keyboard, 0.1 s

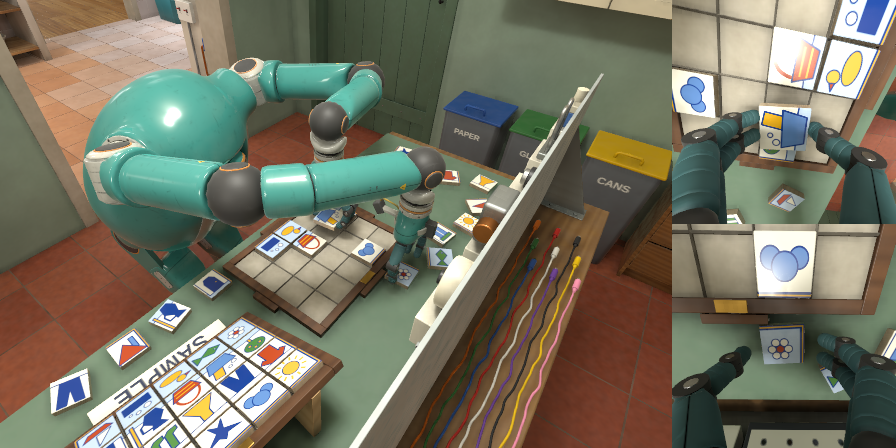R 150 606 541, -1 100 0, 55 0 83, 73, tips 0 -46 146, 12 45 147, -12 45 147. L -5 592 671, 1 100 1, -87 1 50, 51, tips 0 34 145, 12 -34 147, -12 -34 147. Base. Camera 657, 1 68 73, 100 -2 0

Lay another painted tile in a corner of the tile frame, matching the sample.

L> a1 f2 s3 e2 x15
